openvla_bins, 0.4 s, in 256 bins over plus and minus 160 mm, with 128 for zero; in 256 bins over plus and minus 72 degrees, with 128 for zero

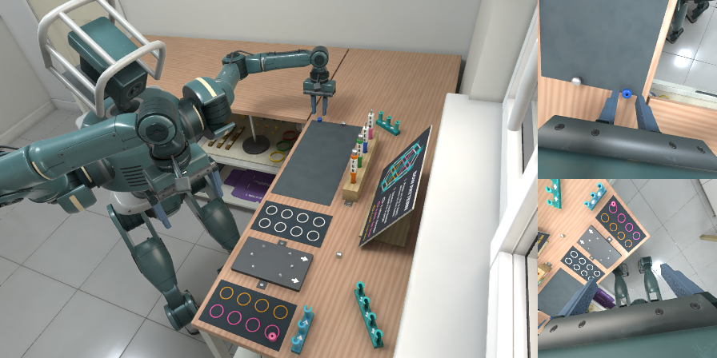R -152 53 753, 13 71 69, -80 49 -35, 110. L 191 -258 1429, 7 80 60, -91 -20 37, 30. Base. Camera 1638, -13 -71 -69

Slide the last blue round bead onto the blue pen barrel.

128 128 128 128 128 128 255 131 144 143 128 128 128 69 128 128 128
